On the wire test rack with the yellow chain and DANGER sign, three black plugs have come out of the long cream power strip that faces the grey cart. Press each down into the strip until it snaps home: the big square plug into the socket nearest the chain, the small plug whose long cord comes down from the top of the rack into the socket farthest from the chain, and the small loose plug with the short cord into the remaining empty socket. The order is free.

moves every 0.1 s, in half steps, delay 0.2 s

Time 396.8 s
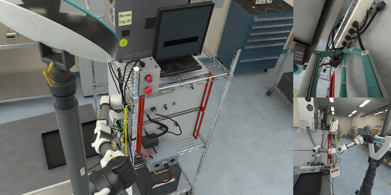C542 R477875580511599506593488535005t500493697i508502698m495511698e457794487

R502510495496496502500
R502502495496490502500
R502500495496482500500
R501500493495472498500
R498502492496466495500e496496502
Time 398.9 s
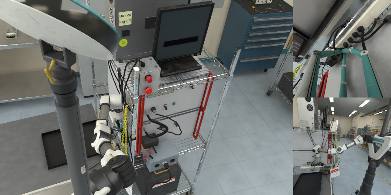C542 R476875580510599505582488556005t500492697i507500698m496510698e457795487

R496490491501510502500
R493492490501510502500
R488494488500508504500
R486496489500506504500
R481496489499504507500
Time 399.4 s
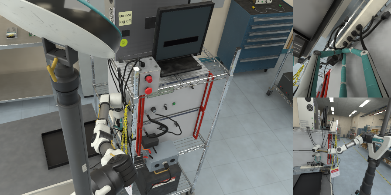C542 R477874579511599504586488551005t500493697i508501698m496510698e455795486

R480498487499502507500
R479498488
R481498489498500505500i483493493m514484493
Rt500506498i488495495m508486495
Rt500502500i492497498m504489498
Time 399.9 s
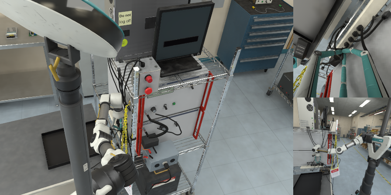C542 R475874579508600504587491548005t500494697i507502698m495511698e454795485

R489500492i492496497
Rt500504499i490495496m507487497
Ri490494496m507487496
Rt500502499i492495497m505488497
Rt500501500i494496498m503489498
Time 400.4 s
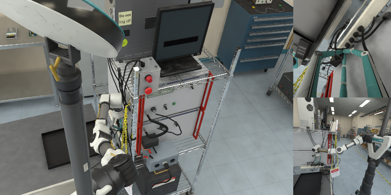C542 R474874578507600503588492548005t500495698i507505699m495512699e454795485

Rt500499500i496497498m501490498
Ri497498499m501491499
Rt500499500m500491499
Rt500498501
Ri498498500m500491500
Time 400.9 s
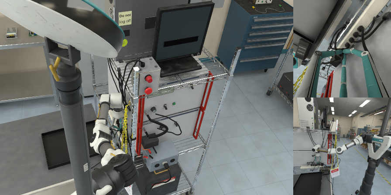C542 R474874578507600503588492548006t500495698i507505699m494512699e454795485

Rm499492500
hold
Rm500492499
hold
Ri499498499
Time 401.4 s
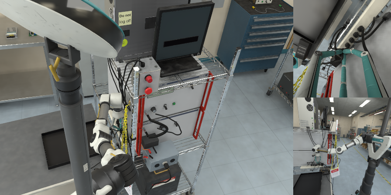C542 R474874578507600503587492548006t500494699i507505700m494512700e454795485

hold
Rm499492499
hold
hold
hold
hold
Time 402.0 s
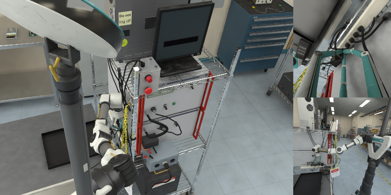C542 R474874578507600503587492548006t500494698i507506699m494512700e454795486

hold
hold
hold
hold
hold
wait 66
